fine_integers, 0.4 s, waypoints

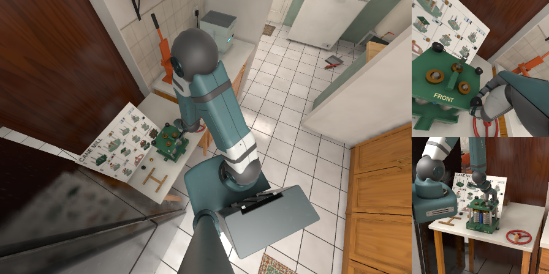R 428 150 184, 0 0 -100, 94 34 0, 11, tips 16 28 125, 16 64 126, 7 44 72. Base. Camera -2 151 929, 41 -15 -90, -35 -94 0
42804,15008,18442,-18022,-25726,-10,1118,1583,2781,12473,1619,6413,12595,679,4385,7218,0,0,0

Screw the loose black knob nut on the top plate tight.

42745,14998,18451,-17997,-25712,-8,1742,832,2444,12407,2203,6727,12528,677,4380,7223,-10,0,1
